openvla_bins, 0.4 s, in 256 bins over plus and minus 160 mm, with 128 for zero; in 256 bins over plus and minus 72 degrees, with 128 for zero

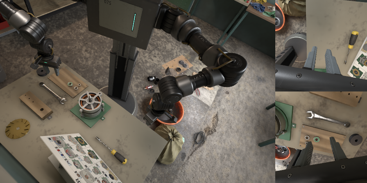R -482 -108 901, -19 55 81, -97 -21 -9, 43. L 64 155 822, -19 55 81, -69 51 -51, 22. Base. Camera 973, 18 -55 -81

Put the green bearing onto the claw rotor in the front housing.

139 140 200 128 128 127 100 128 128 128 128 128 128 51 128 128 128
